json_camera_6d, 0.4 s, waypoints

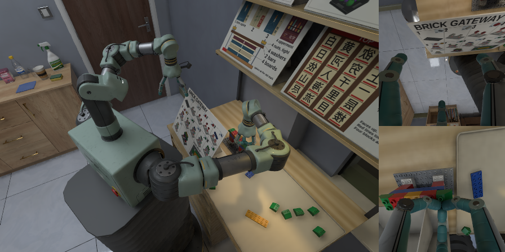R 290 92 1074, 4 71 70, -18 69 -70, 4, tips 0 -10 132, 8 5 132, -9 6 133. L -77 -198 1082, 8 71 70, 76 41 -51, 142, tips 0 82 147, 71 -41 147, -71 -41 147. Base. Camera 944, -8 -71 -70
{"right": {"position": [0.290, 0.092, 1.074], "rotation": [0.982, 0.101, -0.157, -0.183, 0.692, -0.698], "gripper": 0.004, "thumb": [0.000, -0.010, 0.132], "index": [0.008, 0.005, 0.132], "middle": [-0.009, 0.006, 0.133]}, "left": {"position": [-0.077, -0.198, 1.082], "rotation": [0.651, -0.566, 0.507, 0.755, 0.414, -0.508], "gripper": 0.142, "thumb": [0.000, 0.082, 0.147], "index": [0.071, -0.041, 0.147], "middle": [-0.071, -0.041, 0.147]}, "base": [0.000, 0.000, 0.000]}

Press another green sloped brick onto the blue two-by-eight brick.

{"right": {"position": [0.290, 0.094, 1.076], "rotation": [0.982, 0.101, -0.157, -0.183, 0.692, -0.699], "gripper": 0.000, "thumb": [0.000, -0.006, 0.129], "index": [0.004, 0.003, 0.129], "middle": [-0.003, 0.002, 0.128]}, "left": {"position": [-0.076, -0.198, 1.082], "rotation": [0.650, -0.566, 0.507, 0.756, 0.414, -0.508], "gripper": 0.142, "thumb": [0.000, 0.082, 0.147], "index": [0.071, -0.041, 0.147], "middle": [-0.071, -0.041, 0.147]}, "base": [0.000, 0.000, 0.000]}
